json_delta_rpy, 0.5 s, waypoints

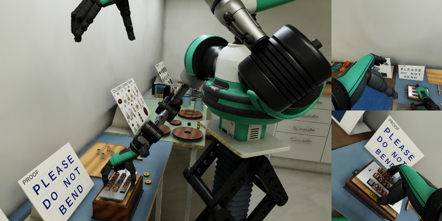R 392 -78 91, 0 -1 -100, 95 -32 1, 78, tips 15 1 125, 24 95 126, 6 93 126, -10 43 56, -22 41 51. L 453 83 596, 0 -35 -94, -100 0 0, 96, tips 15 12 123, 21 -106 124, 4 -106 125, -13 -107 122, -28 -104 102. Base. Camera 524 677 611, -34 -89 -31, -94 34 6

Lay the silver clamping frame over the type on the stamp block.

{"right": {"position": {"x": 0.1, "y": -0.2, "z": -1.1}, "grip": 0.97, "thumb": {"thumb_x": -0.2, "thumb_y": -9.4, "thumb_z": -0.1}, "index": {"index_x": 0.3, "index_y": 7.6, "index_z": 0.2}, "middle": {"middle_x": 0.0, "middle_y": 9.1, "middle_z": 0.3}, "ring": {"ring_x": 0.0, "ring_y": 0.0, "ring_z": 3.0}, "little": {"little_x": 0.0, "little_y": -1.0, "little_z": 2.0}}, "left": {"position": {"x": 0.1, "y": -0.5, "z": -0.4}}, "base": {"forward": -0.2, "left": 0.3, "turn_left": 0.0}}
